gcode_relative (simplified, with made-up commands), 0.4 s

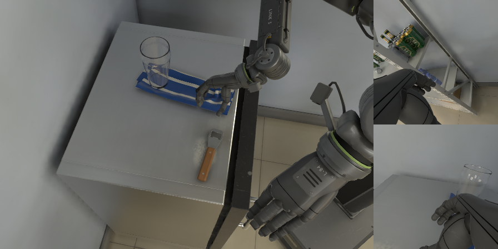R 448 -379 85, 49 19 -85, 45 -89 6, 44, tips 13 9 105, 18 66 105, 3 67 105, -11 69 102, -23 70 92. L 565 -73 319, 0 0 -100, -100 0 0, 81, tips 13 10 103, 18 -89 104, 3 -90 105, -11 -90 102, -24 -88 86. Camera 758 -43 775, -29 -41 -87, -83 56 1

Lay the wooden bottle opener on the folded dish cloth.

T1 G91 G1 X47.4 Y59.1 Z-5.8 A-3.5 B10.5 C4.6 S45.2
T1 M100 (thumb) 0.0 3.5 0.2
T2 G91 G1 X-0.4 Y0.4 Z0.2
